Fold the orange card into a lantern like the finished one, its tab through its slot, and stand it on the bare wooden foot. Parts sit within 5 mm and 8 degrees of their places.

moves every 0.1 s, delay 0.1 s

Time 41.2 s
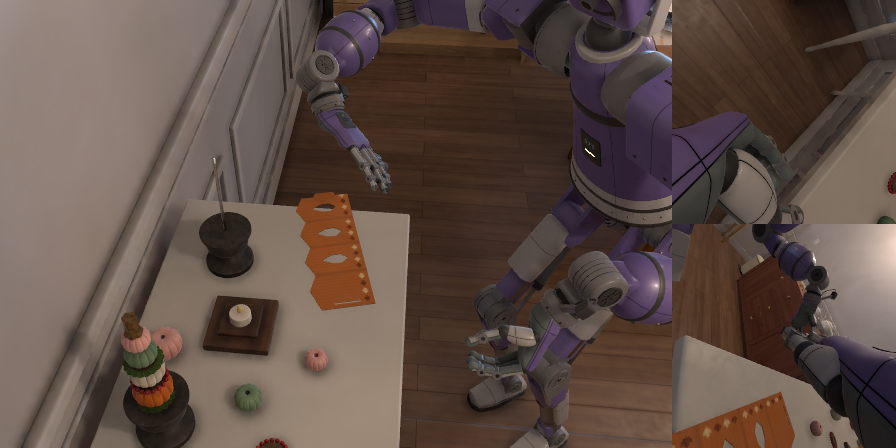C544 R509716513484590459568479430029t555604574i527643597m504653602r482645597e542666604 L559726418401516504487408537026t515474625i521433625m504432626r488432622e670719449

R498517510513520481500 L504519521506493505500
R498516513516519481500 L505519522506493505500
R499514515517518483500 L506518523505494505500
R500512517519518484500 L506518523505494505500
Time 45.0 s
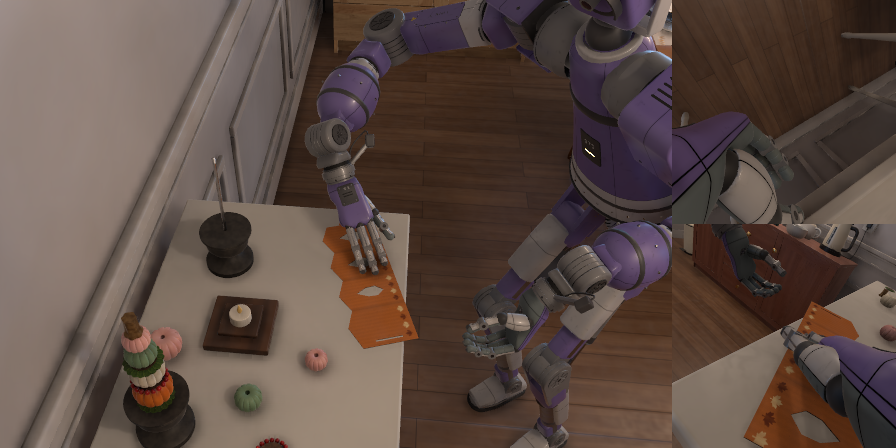C544 R520744501518598504524499403029t555604574i527643597m504654601r482645597e534678585 L564741437401501486496402519026t515474625i521433625m504432626r488432622e676715482

R516502480r500498502
R511502486502499500500
R505502494502499500500
hold
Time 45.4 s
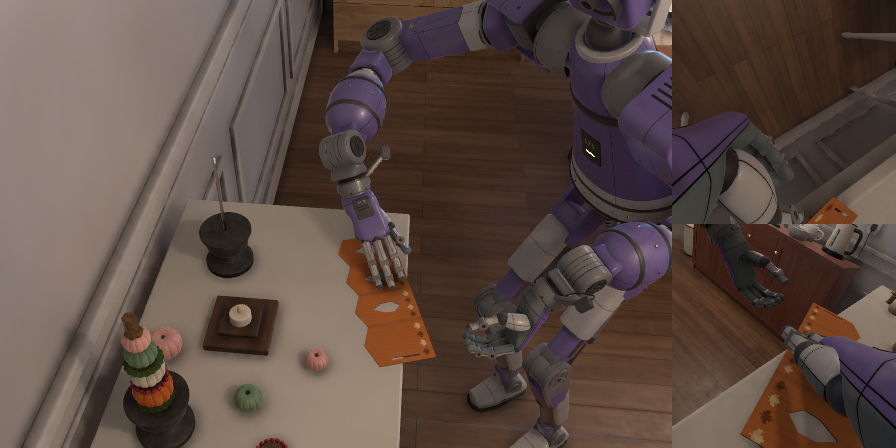C544 R527744492518598503525499403029t555604574i527643597m504654601r482645597e533680581 L564741437401501486496402519026t515474625i521433625m504432626r488432622e676715482

hold
hold
Rm500497503
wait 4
Rr501499502
Rm500497504
hold
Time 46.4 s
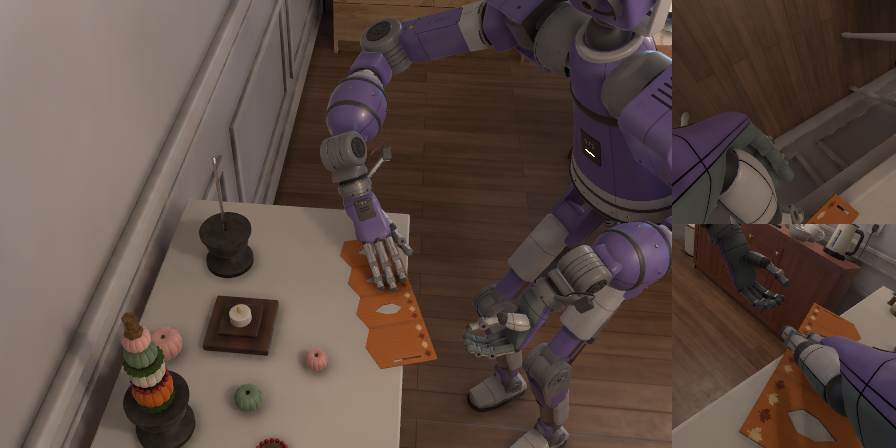C544 R527744492518598503525499403029t555604574i527643597m504654601r482645597e532680580 L564741437401501486496402519026t515474625i521433625m504432626r488432622e676715482

R500497501r500498502 L492500499
R500488502m500497503r500497503 L478499497500501500500
R499477504r500499501 L468499496500502499500e469516491
R498469506m500501499r500501498 L467499496e470515485
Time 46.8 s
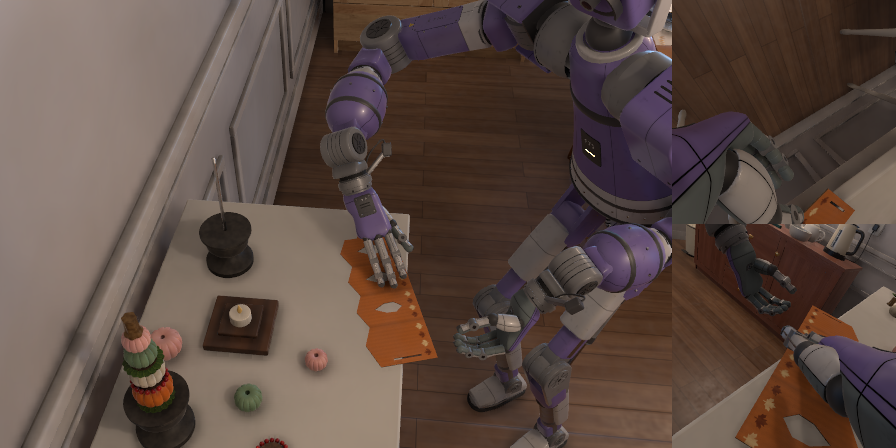C544 R527741493518598504526500403028t555604574i527643597m504651605r483643600e532679581 L558741437401501487496402519026t515474625i521433625m504432626r488432622e672717482

R498465508m500502497r500502498 L471500497t500494500i500505500m500506500r500505500e474512487
R498462510m500502498 L475500497e477510489
R498469509 L479500497t500494500i500506500m500506500r500505500e481507490
R498485505 L482500498t500495500i500506500m500506500r500505500e484505492
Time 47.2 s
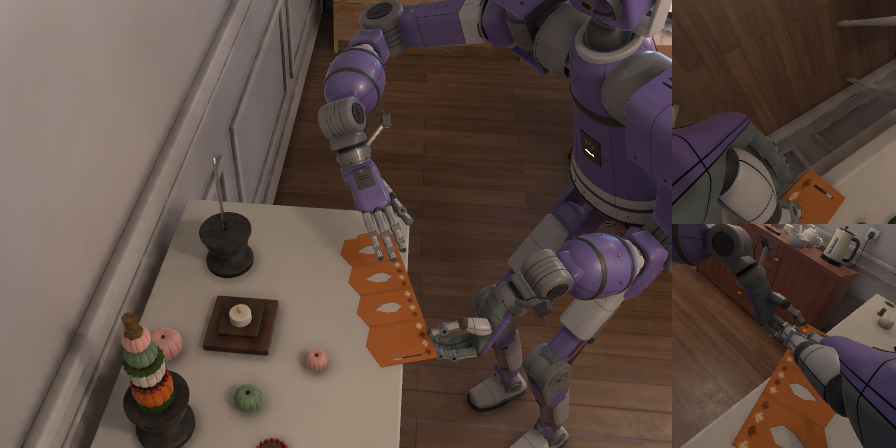C544 R526726496518598505526500403029t555604574i527643597m504653602r483645598e532672585 L545741435401502488496402519016t515469625i521437626m504438626r488436622e660723477

R499496501 L487501499t500495500i500506500m500506500r500505500
Lt500495500i500506500m500506500r500505500
L499500500t500494500i500506500m500506500r500505500
Lt500495500i500506500m500506500r500505500
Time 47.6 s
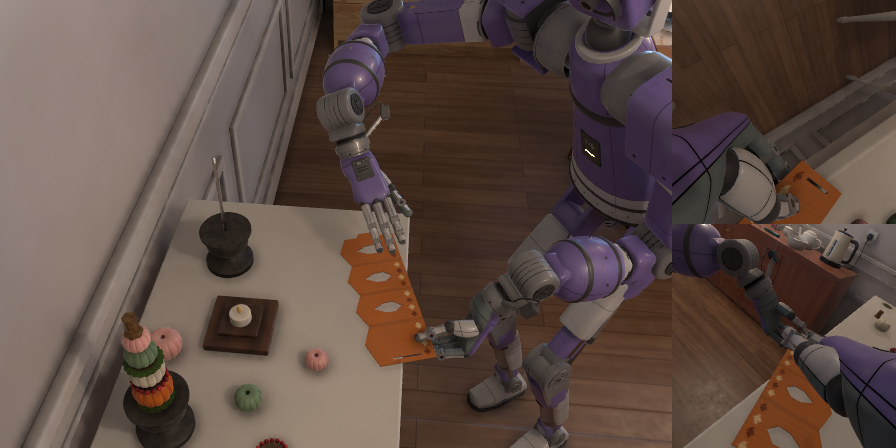C544 R526723497518598505526500403029t555604574i527643597m504653602r483645598e532670587 L541741435401502488496402519003t515463625i521444626m504445626r488443622e655724475

Lt500497499i500503499m500502499r500507500
Lt501491496i499506497m500502498r500507500
Lt502485494i499508496m500503498
Lt502481492i500507496m500503498
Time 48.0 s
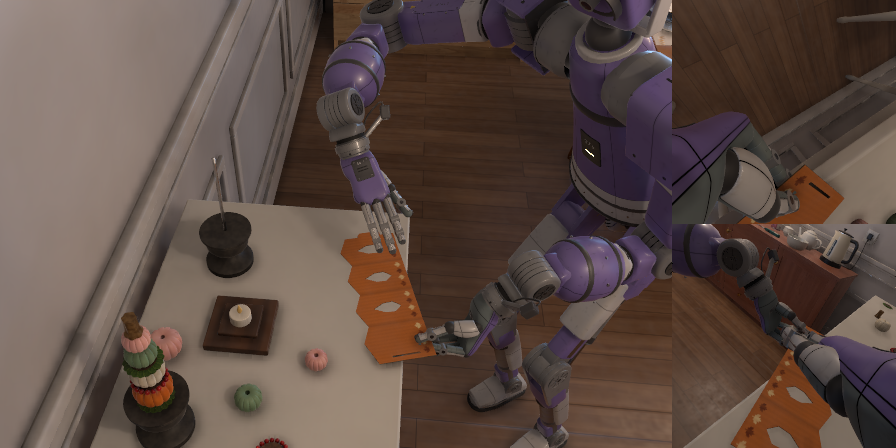C544 R526723497518598505526500403029t555604574i527643597m504653602r483645598e532670587 L541741435401502488496402519000t515461625i520449626m504449625r487451622e655724475

Lt502480492i500507496m500504498r500502500
Rt505497501i499498502m500499500 Lt502481493i499509495r501503498
Rt520478514i498490511m500493507r500497502 Li499511496r501504498
Rt521449532i496478519m500477516r502489510
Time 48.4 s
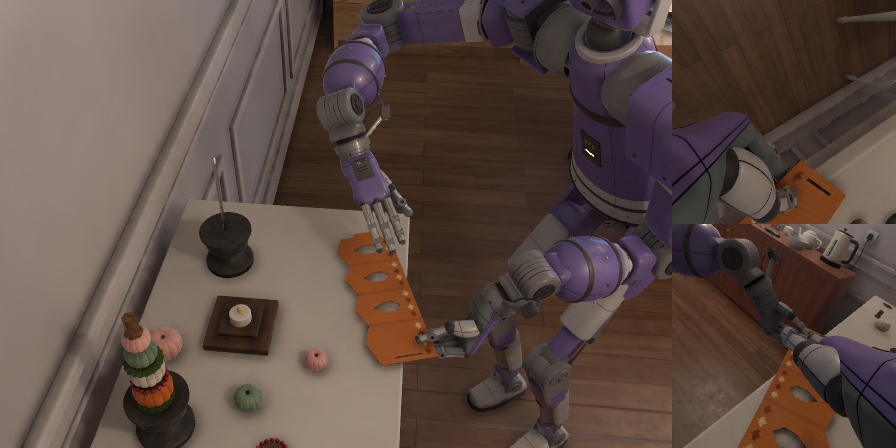C544 R526723497518598505526500403029t558602575i526642599m504652603r483645598e532670587 L541741435401502488496402519000t515459624i521447626m504449625r488452622e655724475

Rt495423545i496470522m500470519r503480515
Rt451411537i497479514m500469514r504470519
Rt446437519i498484508m500475507
Rt459462501r502484507
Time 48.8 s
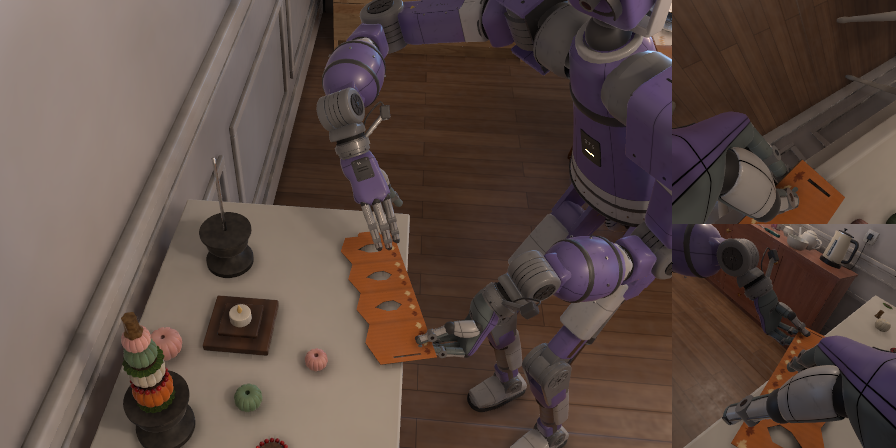C544 R526723497518598505526500403087t545512626i522612622m504617624r486618618e532670587 L541741435401502488496402519000t516459624i522447626m504449624r488452622e655724475

hold
Rt492497499i500498501r500496501
R503492503496502499500t496507501i500494502m500494500r500493500 L499491500503501501500t500483494i498512495r500502499
R507480507490505498500t498514501i500489501m500488500r500488500 L498477500508502502500
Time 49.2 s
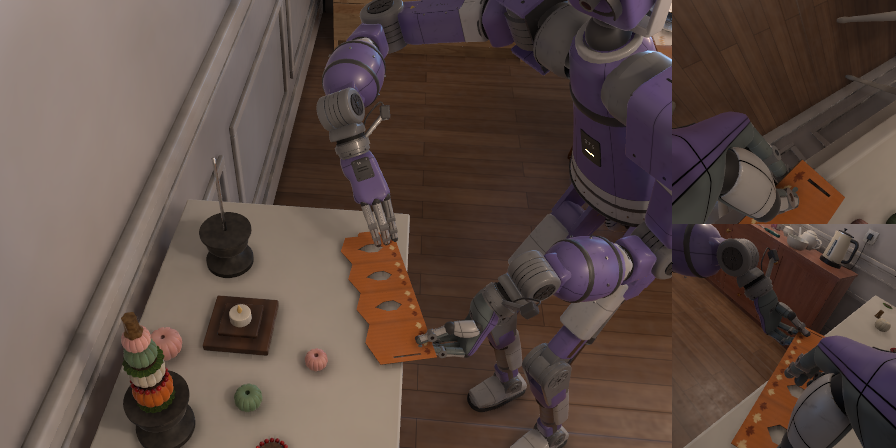C544 R526723497518598504525500403096t516490624i521606624m504606625r488606622e532670587 L541741435401502488496402518000t516459624i522447626m504449624r488452622e655724475

R509473511486507497500t499512500i500488501m500488500r500488500 L495470499510504503500
R509472512485506497500t500509499i500490499m500488500r500488500 L491470499508507503500
R506474511484503497500t500510500i500490500m500488500r500488500 L485474499504511503500e487503467
R504477510484501498500t500513500i500489500m500488500r500488500 L480478499500514503500e485502459
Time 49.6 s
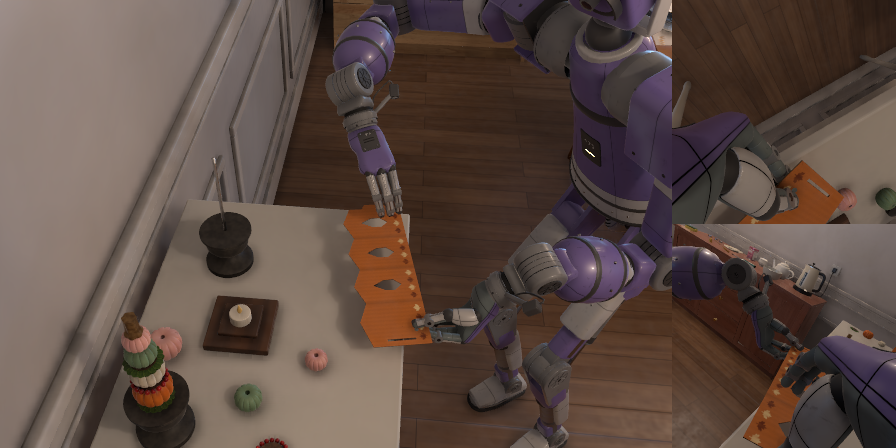C544 R530712501521596483517479404069t515506624i521590625m504590625r488590622e538666598 L538728435400499496501400506000t515459625i521447626m504449624r487452622e652725469

R502479509484499498500t500513500i500488500m500488500r500488500 L477480499498517504500e483499458
R501481509484497499500t500510500i500489500m500488500r500488500 L476480499497518504500e480497459
R500482509483496500500t500509500i500488500m500488500r500488500 L474479500497519504500e477494459
R500483509483496500500t500499500i500499500m500499500r500495500 L474480501497519504500e475492461
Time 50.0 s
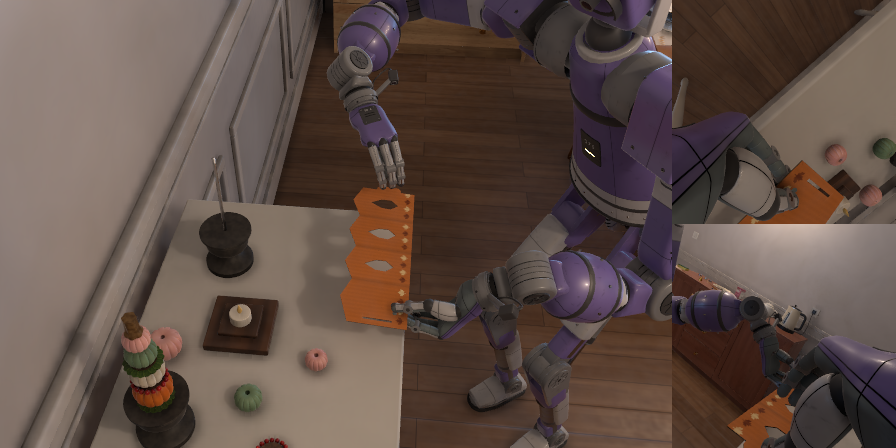C544 R531702504523589461519456412040t515520625i521575626m504574626r488574622e545663607 L528719436402494521508401508000t515459625i521447626m504449624r487452622e644725451

R499484508483496500500t501506499i500495499m500498499r500495500 L475479502497518504500
R500485508483495500500t500503500i500495500m500496500 L475479502497518504500
R500487507483496500500t500504500i500495500r500498500 L476479503497518504500
R500487507483496500500t500502500i500499500m500499500 L475479504496519504500
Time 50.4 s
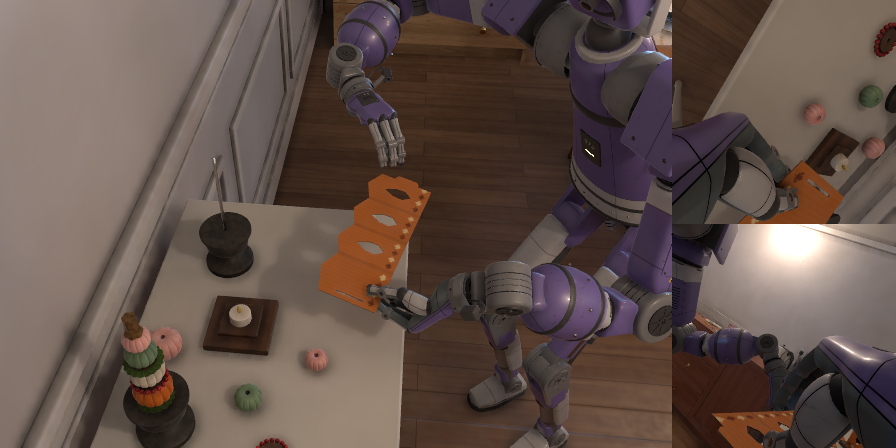C544 R531695507525577441524436427029t515525624i521569625m504569625r488568622e549662611 L517710438412490547516402509000t515459625i521447626m504449624r487452622e632721437

R500489506483496500500t500510498i500495499m500498499 L475479505496518504500
R500490506483496500500t500501500i500499500m500499500 L475478506497518504500
R500491506483496500500 L475478506497518504500
R499491505483496500500 L475478507497518504500
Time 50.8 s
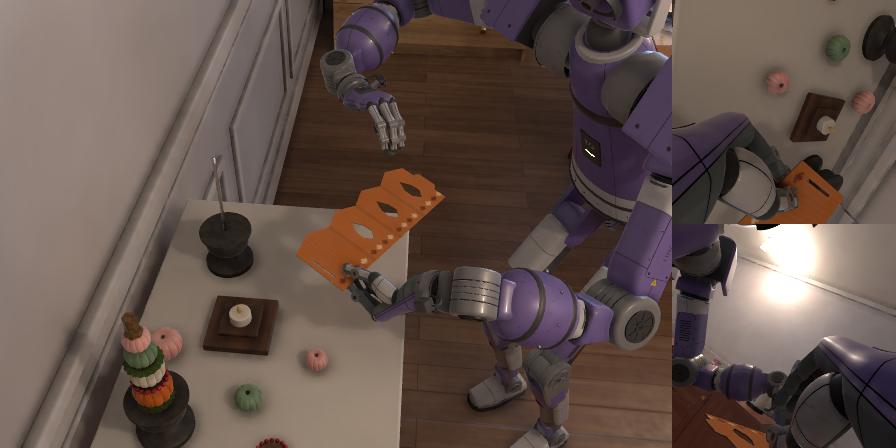C544 R531689509529560425528420447022t515530624i521566625m504567625r488568622e551663612 L507701441429488569525403508000t515459625i521447626m504449624r487452622e617714428

R500493504484496500500i500501500 L475478508497518504500
R500494504484496500500t500499500 L476478509497518504500
R500495504483496500500 L476477509496518504500
R500496503483496500500 L476477510496518504500
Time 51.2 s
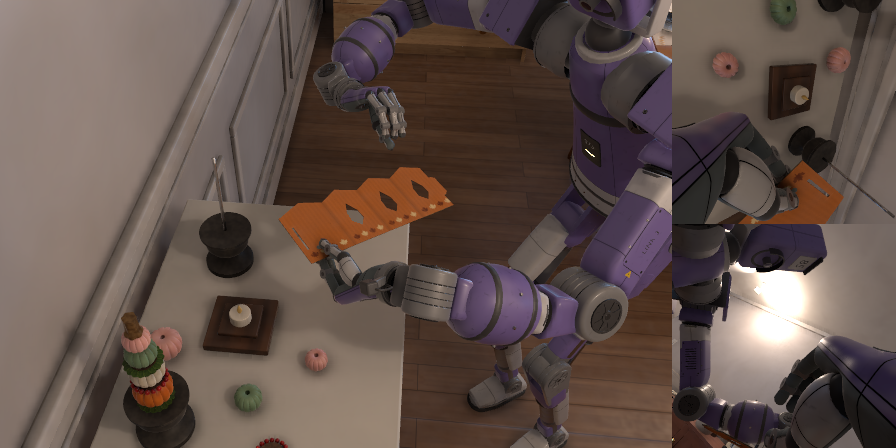C544 R531685510533540414531410470025t515527624i521567625m504567625r488568622e551668610 L498691446452487587533406504000t515459625i521447626m504449624r487452622e600702424

R501497502483496500500 L475477511497518504500
R500497502483496500500 L475477512497518503500
R500498502488497500500 L483483509497513502500
L493492504
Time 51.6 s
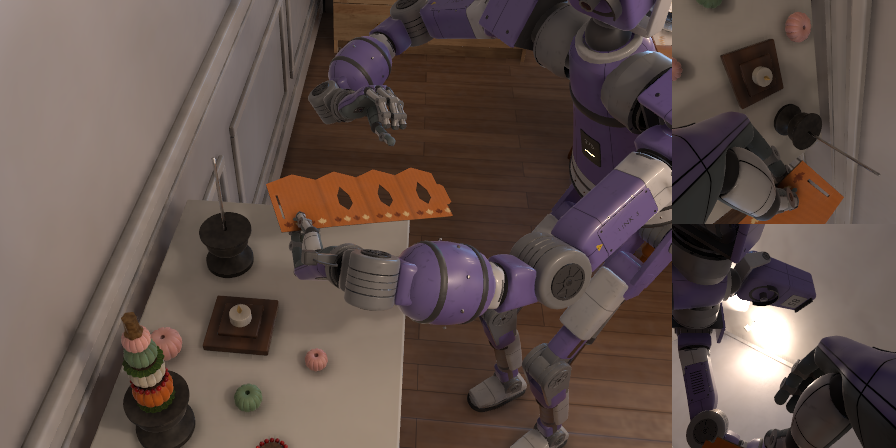C544 R531683511538518409532405495026t515526624i521567625m504567625r488568622e550677606 L489681451477490597539408499000t515459625i521447626m504449624r487452622e582684425

R501500500
L500501499
hold
hold
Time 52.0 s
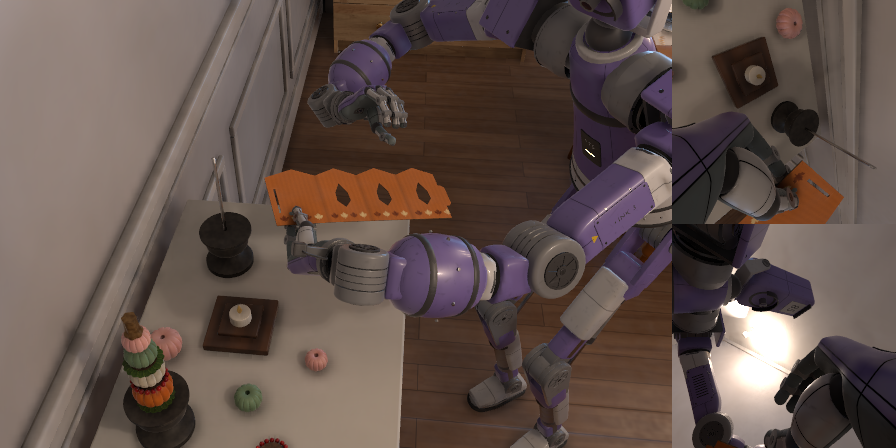C544 R531683511538516409532405497026t515526624i521567625m504567625r488568622e550678605 L488680452479490597539408499000t515459625i521447626m504449624r487452622e579679426

R504503492500500501500e497500497
R511508479501501503500 Lt499483493m501505498
R515511471501501504500
R515511471501501504500
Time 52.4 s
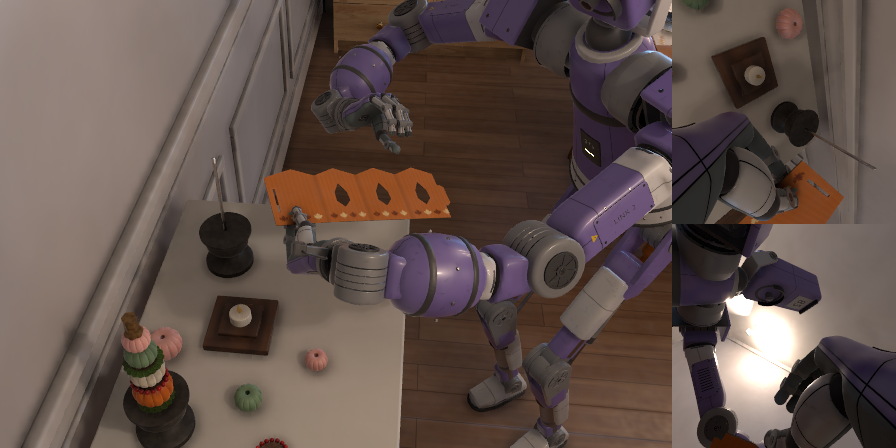C544 R534685506537518409535406496026t515526624i521567625m504567625r488568622e549679603 L488680452479491597539408499000t515459624i521447626m504449625r487452622e579679426

R514510472501501503500
R512508475501501502500m500499500r500499500
R510507478t500505500i500495500m500495500r500495500
R509505481r500495500
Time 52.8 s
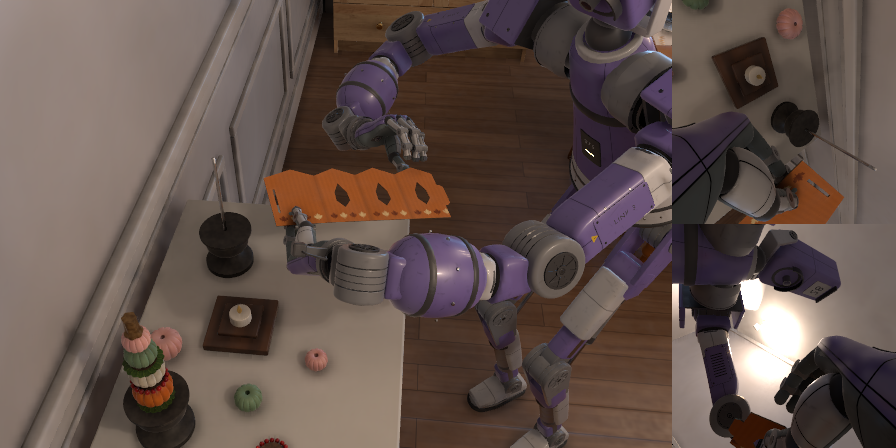C544 R539689494536520409538408494025t515527624i521567625m504566625r488567622e547685598 L488680452479491597539408499000t515459624i521447626m504449625r487452622e579679426

R507504484i500495500m499495500r500495500
R505503486t500504500i500495500m499495500r500495500
R503502491t500504500i500495500m500495500r500495500
R502501496t500504500i500495500m500494500r500495500
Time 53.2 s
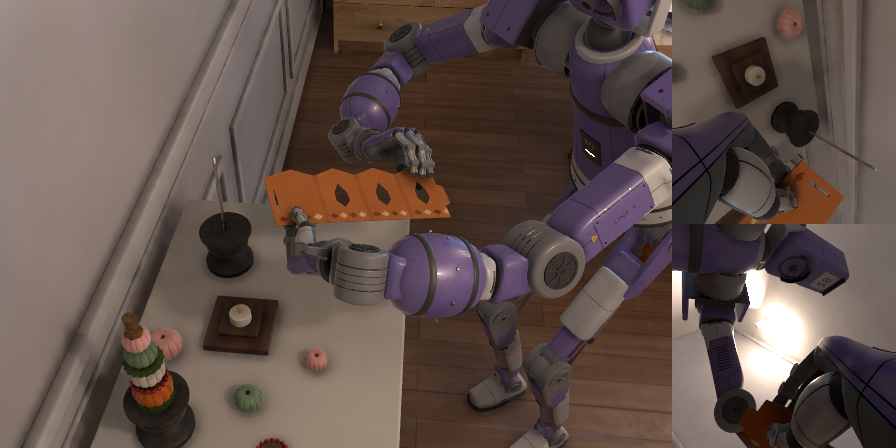C544 R542691487536520409538408494012t515533624i521560625m504560626r488560622e547689594 L488680452479491597539408499000t515459624i521447626m504449625r487452622e579679426

Rt500504500i500495500m500494500r500494500
Rt500504500i500495500m500494500r500494500
Rt500504500i500494500m500495500r500495500
R499499500501500497500t500504500 L500499500499499503500
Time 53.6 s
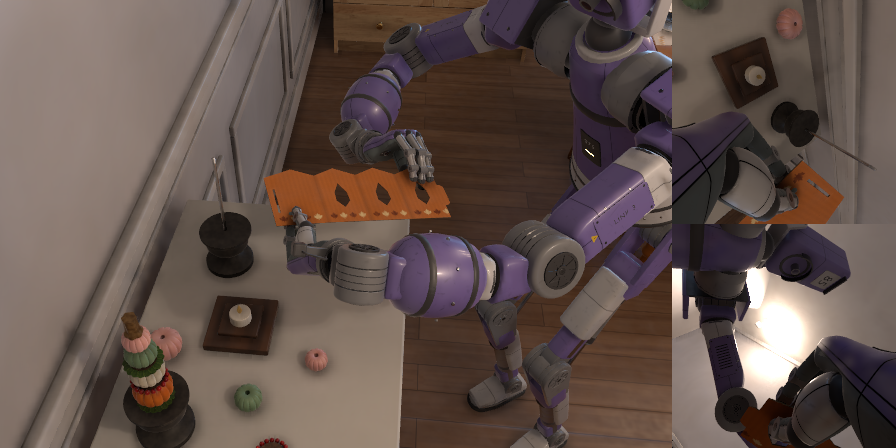C544 R543691487535521409538408494001t515537624i521554626m504552626r488553622e547690593 L488680452479491597539408499000t515459624i521447626m504449625r487452622e579679426

R499499500503500492500t500501499i500498499m500499499r500497500 L500498500498498508500
R498498501505501487500t500508497i499496498m500498498r500495500 L501498499497497513500
R498497501506501484500t501514495i499493497m501496498 L502497499497496516500
R497496501506501483500t501517493i499491496m501495497 L503497499496495517500
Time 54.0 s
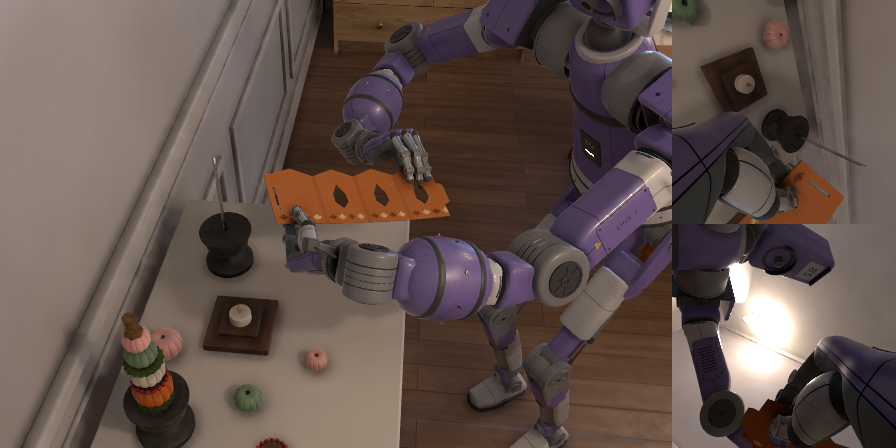C544 R542691487537520410525404489000t515538624i521552625m504551625r487549622e547689594 L488680451477491597551414504000t515459624i521447626m504449625r487452622e581683426

R496497501506502482500m501495498r501496498 L504497499496494517500e520520494
R495496501506502482500t501516494i499490496m500495498 L504497499496495517500e520518493
R495496500506502482500 L505498499495495517500
R494497500506502482500i500491496 L506498500495495517500
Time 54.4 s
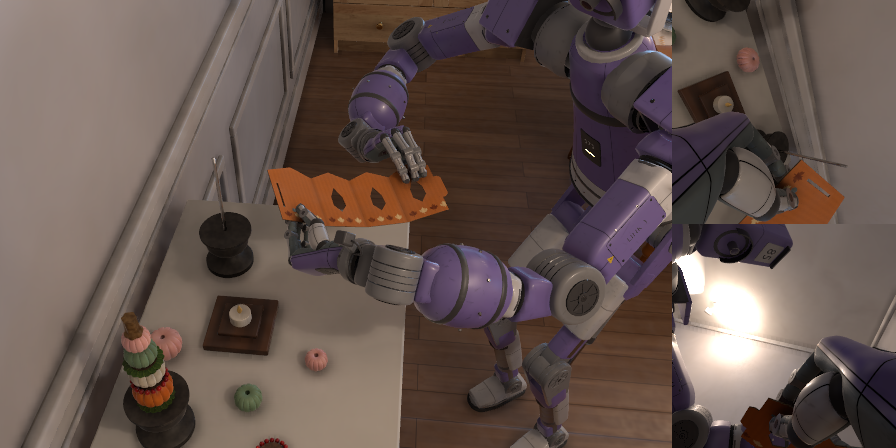C544 R540689487541518410499402480000t515539624i520552625m504550625r488548622e549688597 L489678451472490596570430513000t515459624i521447626m504450625r487452622e589692424

R493496500506502482500m500496498r500498499 L507496500495495517500
R493495500506502482500 L507497501495495517500
R493495499506502482500 L507498501495495517500i499513494
R492496499506502482500 L507498501494494517500
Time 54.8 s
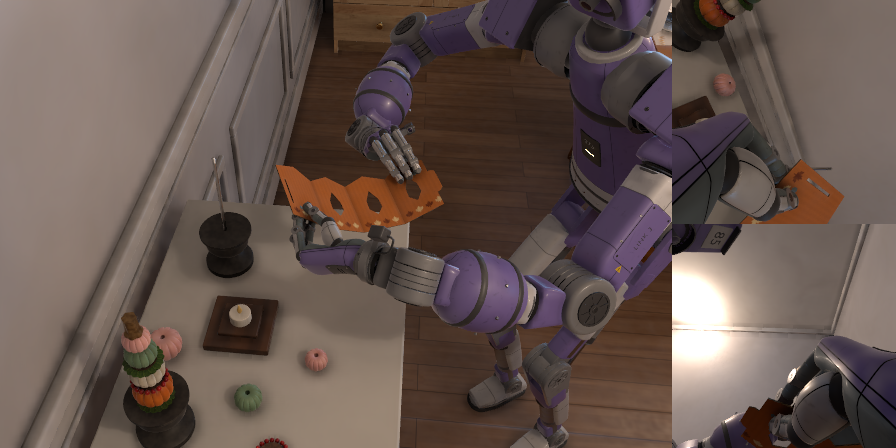C544 R537687487543514411472408472000t516539624i521551625m504550625r487548622e550687600 L492677451467490594584452524000t515459624i521447626m504450625r487453622e596700426

R492496499506502482500 L507498502494495516500
R491496498506502482500 L508498502494495516500
R491496498506501482500 L508497502493495516500e514513506
R491496498506501483500 L509498502493495516500e515509501
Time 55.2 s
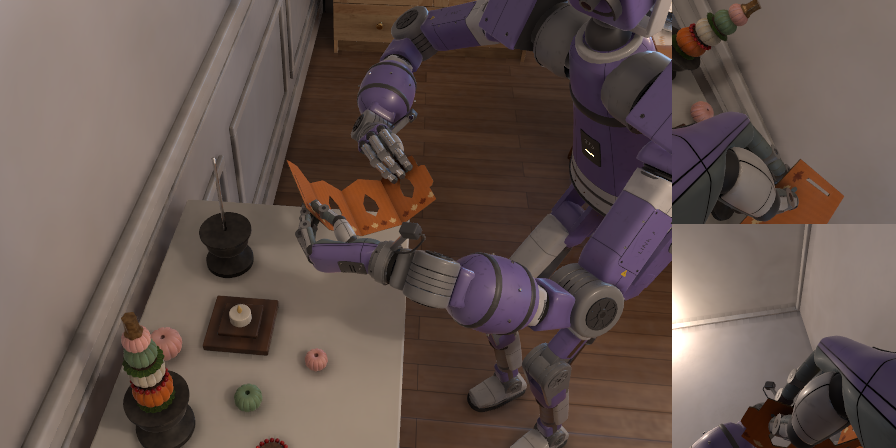C544 R534685487544510411448422466000t516539624i521551625m504550625r487548622e551684602 L495676451462490592591476535000t515459624i521447626m504450625r487453621e602707430

R491496497506502482500 L509498503493495516500e515509502
R491496497506502482500 L509497503493496516500
R491496497506502482500 L509498503493496516500e510510508
R490495497506502483500m501497498r501497498 L509497503492496516500e511507505
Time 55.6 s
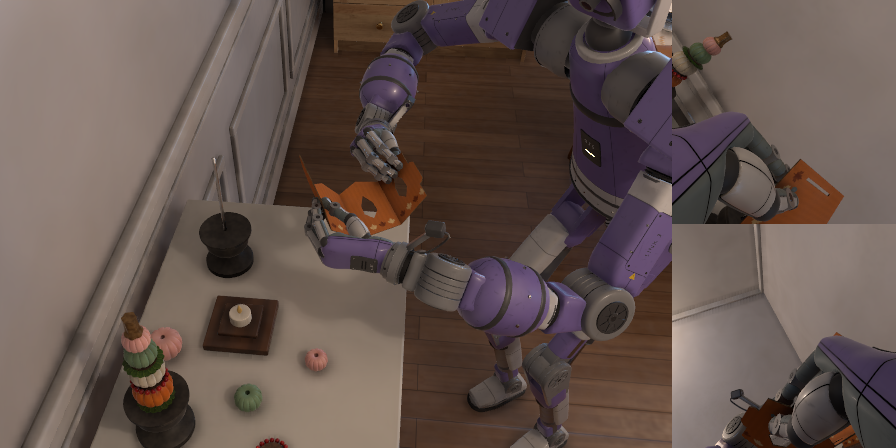C544 R530683486544506410429442461000t516539624i521551625m504550625r487548622e551682604 L499675452458490590591502542000t515459624i521447626m504450625r487453621e608711431

R491496497507502482500 L509498504492496516500e509507507
R490496497507502482500 L509497504492496517500t499484494m500505497e507507509
R490496496506502482500 L509498504492496517500e506508510
R489496496506502482500 L510497504491496516500e505507510
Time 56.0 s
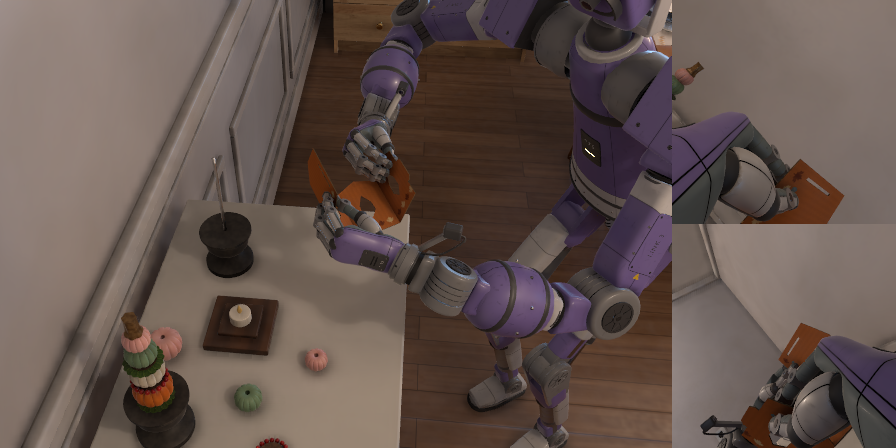C544 R525681484542502409414470459000t516539624i521552625m504550625r488547622e550678605 L503674454455490589583532546000t515459624i521447626m504450624r487453621e612715435

R490496496506501482500 L510497505491497516500e504506511
R490496496506502482500 L510497506491497516500e502505512
R490496495506502483500 L509498505491497516500e500504512
R490496495506501483500 L509498504490498516500e499503510
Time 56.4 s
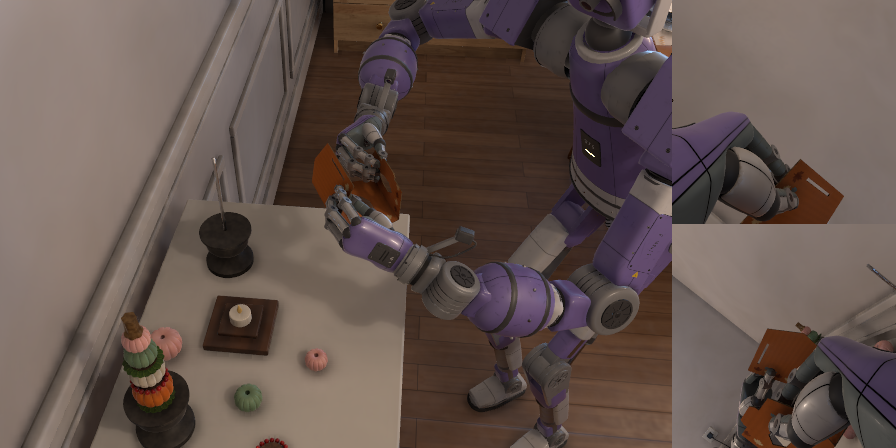C544 R521679482541499409409494459000t516539624i521552625m504550625r488547622e549676605 L507673456453490588572553545000t515459624i521447626m504450624r487453621e614717438

R490495496507502482500 L509497505490498516500e498502508
R490496496507502482500 L509497505491498516500e498501506
R491496496506502483500 L509498505491498515500e497500504
R492496496505501485500 L507498504492498514500e496500503
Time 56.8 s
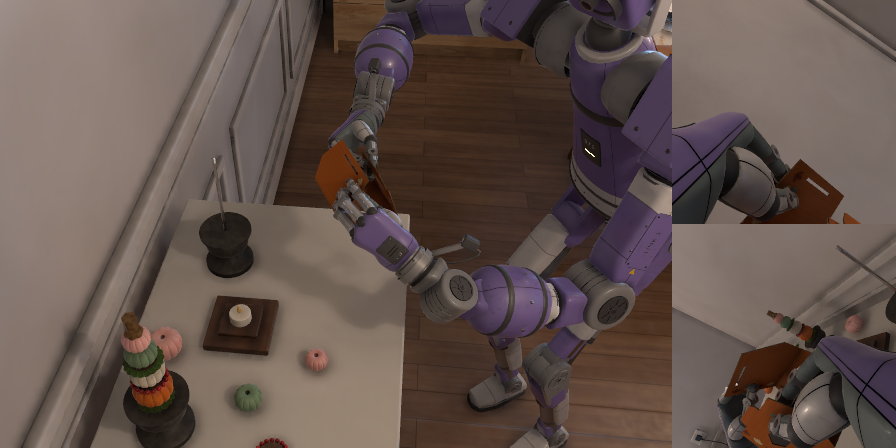C544 R517678480538497408410521462000t516539624i521552625m504550625r488547622e546673604 L511671458452491587556574538000t515459624i521447626m504450624r487453621e613718442

R494497497504501488500 L505498503493499511500e495500504
R496498498503501493500 L503498502496500507500e496500503
hold
hold
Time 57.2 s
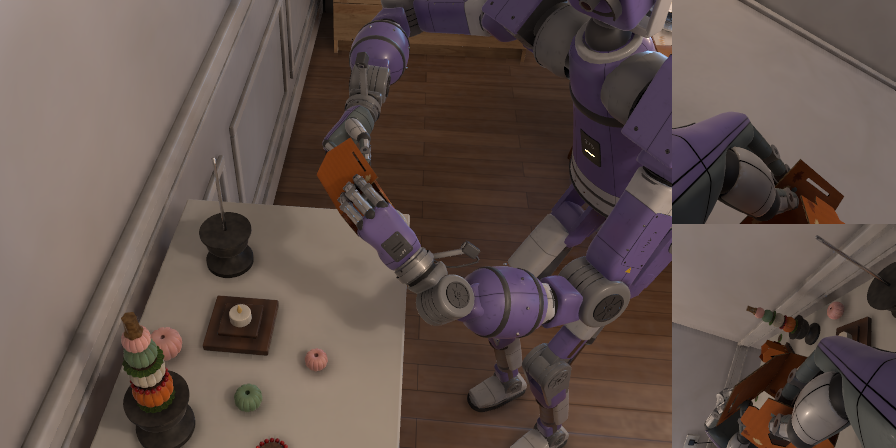C544 R515676479536496407414537465000t516539624i521552625m504550625r488547622e544670603 L513671459452491587544584533000t515459624i521447626m504450624r487453621e612718443

R500499500500500500500 L500500500
R499495499501500497500
R499491499502500495500
R500491499502500496500 Lr500501500
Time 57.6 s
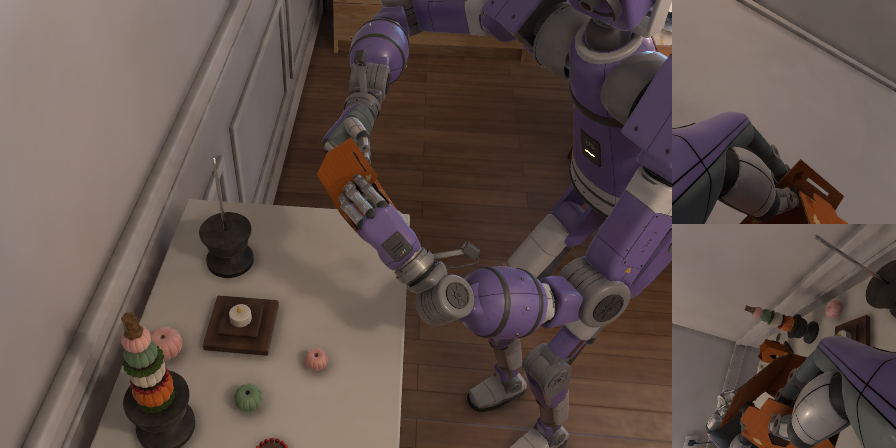C544 R514675479536496407415540465000t516539624i521552625m504550625r488547622e543670603 L513671459452491587544584533000t515459624i521447626m504450624r487453621e612718443

R500495499502500497500
R500498500501500498500
hold
R500500500
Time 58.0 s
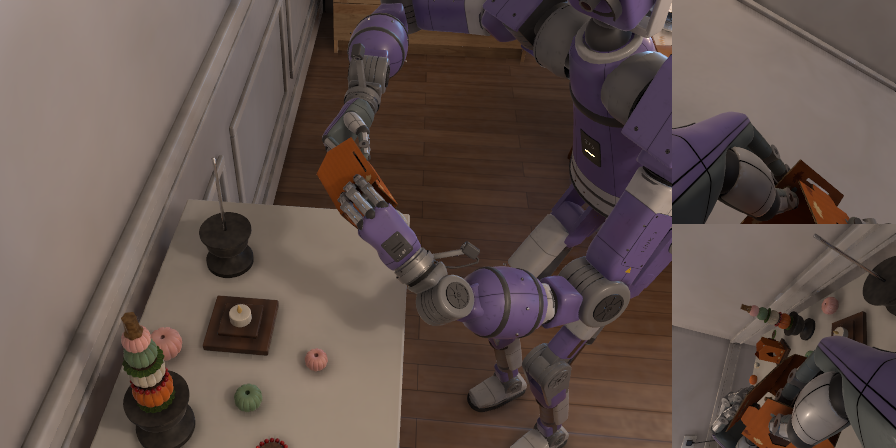C544 R514673479536496407417544466000t516539624i521552625m504550625r488547621e543669602 L513671459452491587544583533000t515459624i521447626m504450624r487453622e612718443

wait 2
R499499499501500499500
R499498499501500498500
R499497499501501497500
R499497499502501496500
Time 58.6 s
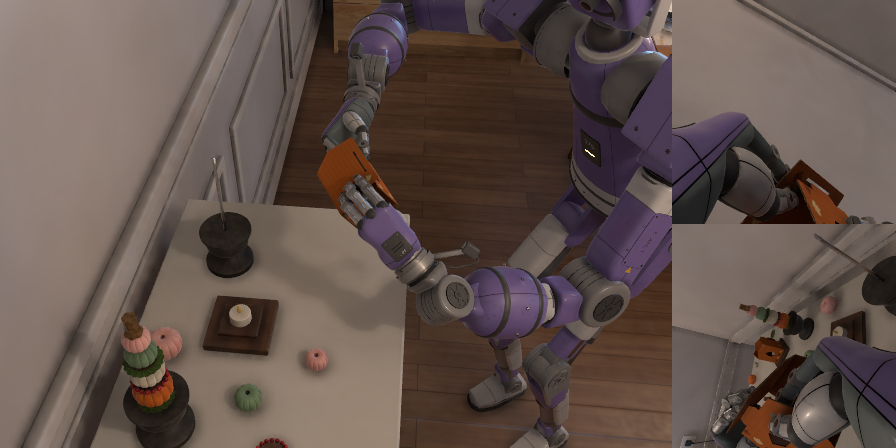C544 R514673479536497407417545467000t516539624i521552625m504550625r488547621e542669602 L513671459452491587544583533000t515459624i521447626m504450624r487453622e612718443

R499497499502500496500
R500497499501500496500
hold
R500499500
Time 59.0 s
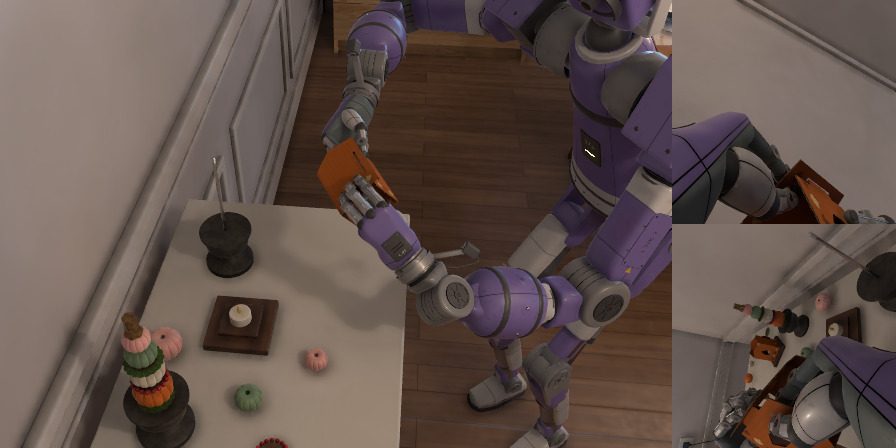C544 R513671478535496406420551469000t516539624i521552625m504550625r488547621e542668602 L513671459452491587544583533000t515459624i521447626m504450624r487453622e612718443

R500500500501500500500
hold
Rm500497500
hold
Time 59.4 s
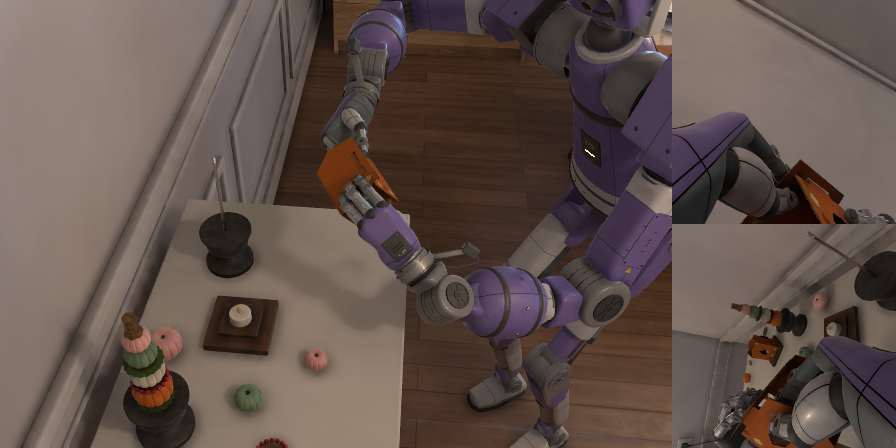C544 R513671479534497406420551469000t516539624i521552625m504550625r488547621e541668602 L513671459452491587544583533000t515459624i521447626m504450624r487453622e612718443

R500498500500500498500
R500497499501500497500
R499497499502500496500
R499497499502500496500
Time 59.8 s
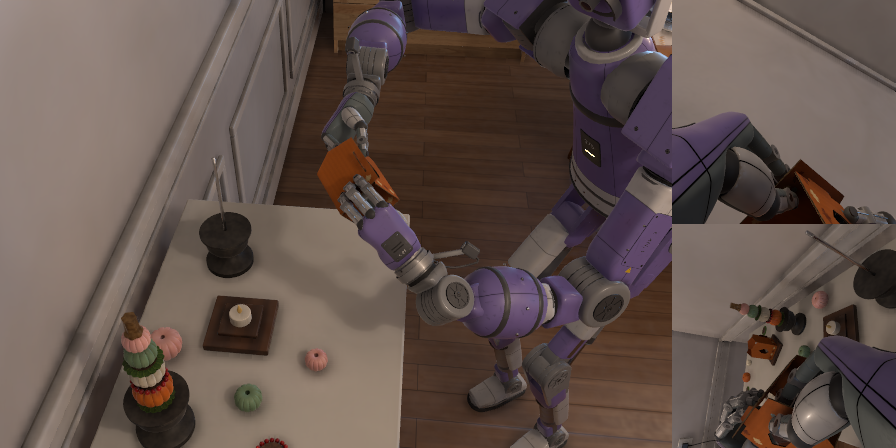C544 R513671478534497406422554470000t516539624i521552625m504550626r488547621e541668601 L513671459452491587544583533000t515459624i521447626m504450624r487453622e612718443

R499497499501500497500
R499498499501501498500
hold
R500499500
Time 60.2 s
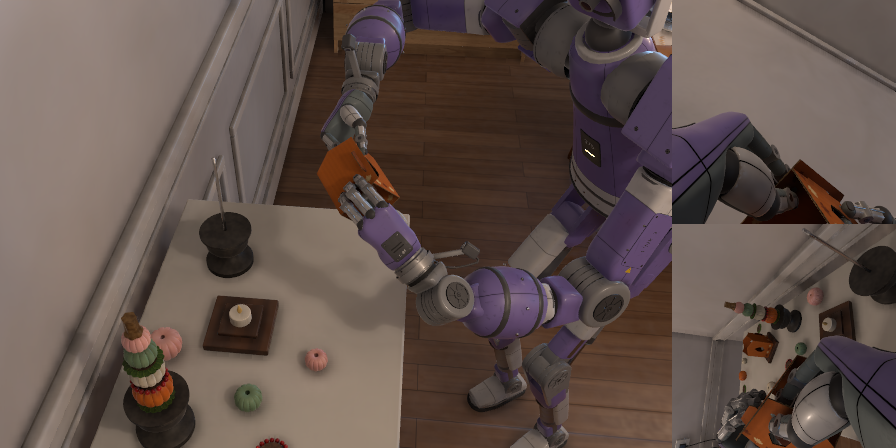C544 R513670478533497406424558471000t516539624i521552625m504550626r488547621e540667601 L513671459452491587544583533000t515459624i521447626m504450624r487453622e612718443

Ri499491497m500497498
hold
Lt499488496i499510496m501504498
Rt501513495i499493497m500498498r500498499 Lt500496499i500503499m500501499
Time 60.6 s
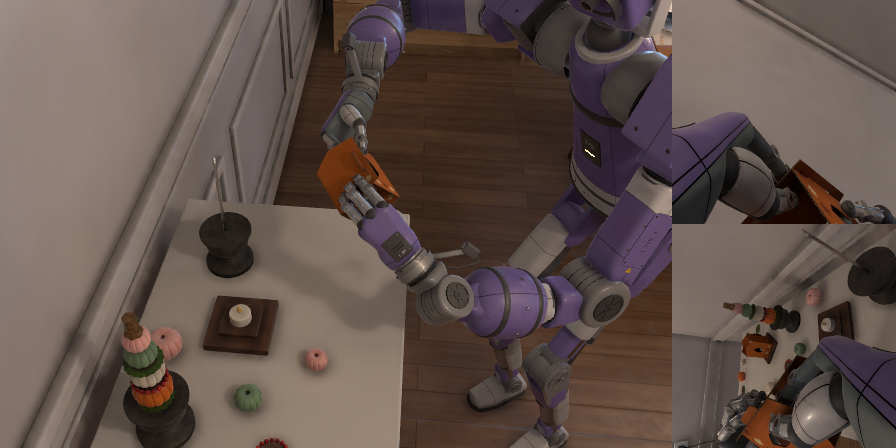C544 R513669478533497406424558472000t516539624i521552626m504550626r488547621e540667601 L513671459452491587544583533000t515459624i521447626m504450624r487453622e612718443

Rt500512496m500498499 Lt500501500i500499500m500499500r500499500
Rt500511496i499494497 Lt500501500i500499500m500499500r500498500
Rt500510497i499494498 Lt500502500i500498500m500498500r500497500
Rt500509497m500499499 Lt500502500i500498500m500497500r500497500
